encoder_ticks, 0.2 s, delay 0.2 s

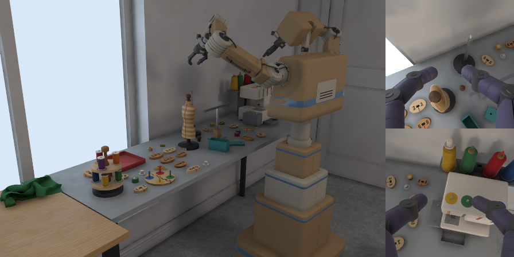R joints 148 54 -109 107 -71 11 -138, 486 -321 479, 68 19 -71, 26 -97 0, 53, tips 0 -35 146, 0 34 146. L joints 144 55 -104 105 -74 10 -140, 492 321 479, 68 -18 -71, -26 -97 0, 28, tips 0 22 146, 0 -22 147. Torso joints 484. Base. Camera -964 1673 721, 70 -65 -30, -68 -74 0
3733,2666,812,3262,1236,2174,476,53,0,-35,146,0,34,146,3692,2669,860,3241,1211,2162,454,28,0,22,146,0,-22,147,484,0,0,2048

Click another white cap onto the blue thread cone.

3733,2666,813,3262,1236,2174,477,53,0,-35,146,0,34,146,3692,2670,860,3241,1211,2162,454,28,0,22,146,0,-22,147,484,-17,115,2083
